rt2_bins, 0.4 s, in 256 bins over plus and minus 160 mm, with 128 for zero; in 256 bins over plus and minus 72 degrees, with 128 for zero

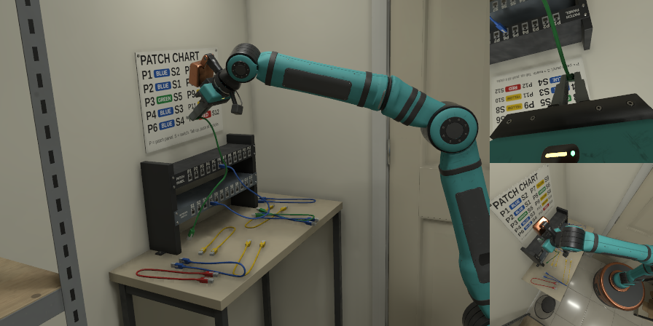R 804 344 414, 77 8 -63, -10 99 -1, 13. Camera -175 1374 599, 60 -76 -23, -79 -61 -6

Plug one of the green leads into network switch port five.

0 128 128 128 128 128 128 255
